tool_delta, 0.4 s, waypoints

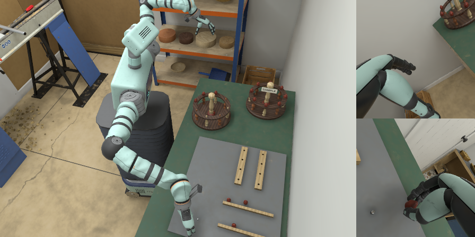R -38 1092 374, 0 100 0, 16 0 -99, 11, tips 13 27 104, 20 51 105, 5 50 105. L 92 867 1437, 0 100 0, -99 0 10, 81, tips 13 10 103, 18 -89 104, 3 -90 105. Base. Camera 2014, -6 75 66, 100 8 0

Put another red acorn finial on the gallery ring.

R586378452500500476489t501506499i500497499m500497499 L500500500500500500500
